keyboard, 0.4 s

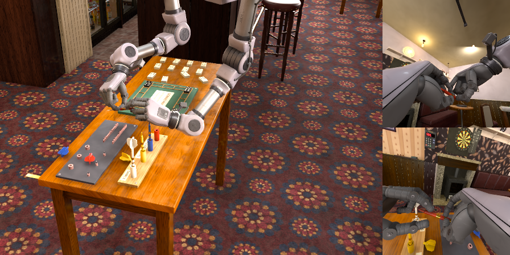R -236 751 1329, 23 87 -43, -64 -19 -74, 0, tips 15 37 109, 21 53 110, 5 45 62, -12 43 56, -28 40 51. L -190 733 1318, -93 22 30, 34 83 44, 18, tips 15 -31 124, 22 -63 125, 5 -64 125, -11 -40 66, -27 -38 60. Base. Camera 940, 1 52 85, 100 -2 0

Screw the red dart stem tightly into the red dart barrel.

L> a1 r1 s3 i1 e3 l1 x8 thumb 0 -4 0 index 0 4 0 middle 0 6 0
